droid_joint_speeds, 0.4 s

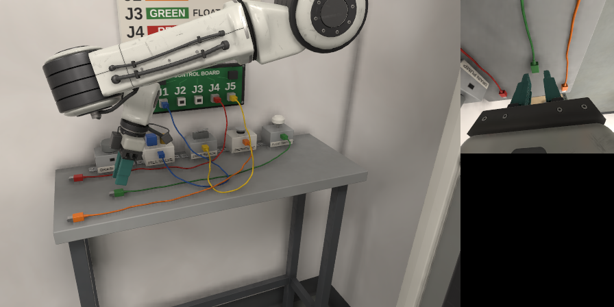R joints -77 74 105 94 -55 -84 -116, 725 276 904, -1 34 -94, -100 -4 0, 28. Torso joints 533. Base. Camera -176 353 1371, 84 -36 -42, -38 -92 2

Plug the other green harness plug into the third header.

[0.01, -0.01, 0.01, -0.02, 0.02, 0.02, 0.03, 0.70, 0.000, 0.000, 0.000, 0.000]
